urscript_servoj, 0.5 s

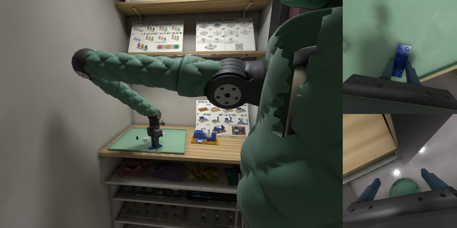R joints 60 39 -99 143 -146 98 -76, 423 -61 24, 34 0 -94, 0 -100 0, 110. L joints 29 101 -63 116 83 -55 -11, 453 681 19, 0 0 -100, -51 -86 0, 31. Torso joints 758. Base. Camera -505 241 472, 92 31 -22, 32 -95 0
servoj([1.0431, 0.6782, -1.7243, 2.5039, -2.5480, 1.7105, -1.3315]) # right
rq_move(0) # right
servoj([0.4977, 1.7679, -1.1002, 2.0260, 1.4554, -0.9551, -0.1941]) # left
rq_move(184) # left
set_torso([0.758])
set_base([0.000, 0.000, 0.0000])

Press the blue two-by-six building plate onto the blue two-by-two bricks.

servoj([0.5201, 1.7887, -1.0541, 2.0615, 1.4870, -1.0148, -0.1663]) # left
rq_move(208) # left
set_base([0.000, 0.000, -0.0002])
